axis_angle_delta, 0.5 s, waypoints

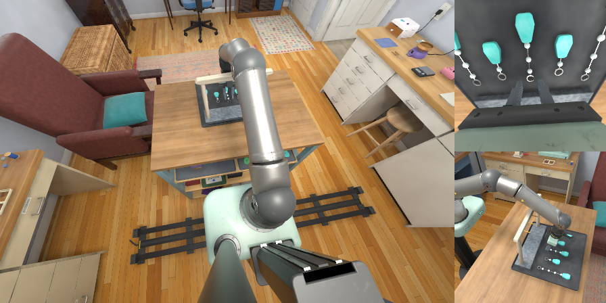R 666 12 44, -23 -1 -97, 3 -100 0, 32. Camera -6 139 688, 44 -8 -89, -17 -98 0

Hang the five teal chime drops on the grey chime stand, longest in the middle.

position: -0.2 -0.2 -2.2; rotation: 0.00 1.00 -0.09 0.1; gripper: 2.6
